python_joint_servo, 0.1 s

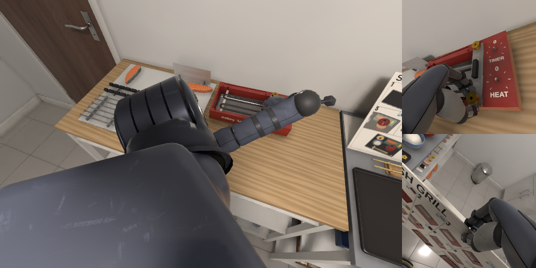R joints -4 124 7 125 93 -68 85, 418 -376 333, -16 14 -98, 73 -65 -21, 0, tips 15 39 124, 22 53 125, 4 50 126, -12 48 122, -27 50 109. L joints 15 18 1 105 -20 -110 69, 482 413 86, 0 0 -100, -15 -99 0, 21, tips 15 -28 124, 24 -65 125, 6 -64 126, -10 -40 66, -22 -39 59. Torso joints 797. Base. Head 73 56. Camera 73 66 646, 17 53 -83, 95 -30 0
right.servo_j([-0.075, 2.166, 0.117, 2.189, 1.625, -1.189, 1.484])
right.gripper.move(0.000)
right.move_thumb(0.015, 0.039, 0.124)
right.move_index(0.022, 0.053, 0.125)
right.move_middle(0.004, 0.050, 0.126)
right.move_ring(-0.012, 0.048, 0.122)
right.move_little(-0.027, 0.050, 0.109)
left.servo_j([0.257, 0.315, 0.012, 1.824, -0.348, -1.919, 1.205])
left.gripper.move(0.021)
left.move_thumb(0.015, -0.028, 0.124)
left.move_index(0.024, -0.065, 0.125)
left.move_middle(0.006, -0.064, 0.126)
left.move_ring(-0.010, -0.040, 0.066)
left.move_little(-0.022, -0.039, 0.059)
torso.move(0.797)
base.move(0.000, 0.000, 0.000)
head.move(1.265, 0.978)

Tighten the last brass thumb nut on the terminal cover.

right.servo_j([-0.074, 2.165, 0.116, 2.187, 1.627, -1.190, 1.479])
right.move_thumb(0.014, 0.054, 0.119)
right.move_index(0.021, 0.046, 0.122)
right.move_middle(0.005, 0.045, 0.124)
right.move_ring(-0.012, 0.047, 0.121)
right.move_little(-0.027, 0.049, 0.109)
left.servo_j([0.261, 0.313, 0.010, 1.820, -0.348, -1.924, 1.202])
left.move_thumb(0.015, -0.030, 0.124)
left.move_index(0.024, -0.064, 0.125)
left.move_middle(0.006, -0.064, 0.125)
left.move_little(-0.021, -0.039, 0.059)
